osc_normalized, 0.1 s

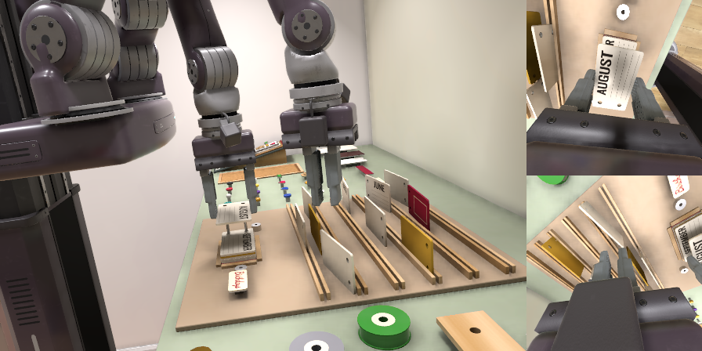R 389 -289 120, 1 0 -100, -91 42 -1, 14. L 255 -180 88, 0 0 -100, -100 3 0, 55. Base. Camera 275 -832 292, 5 97 -23, 99 -9 -12

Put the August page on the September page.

[0.000, 0.000, 0.000, 0.000, 0.000, 0.000, 0.69, -0.004, -0.005, -0.015, 0.000, 0.000, 0.000, -0.09, 0.000, 0.000, 0.000]
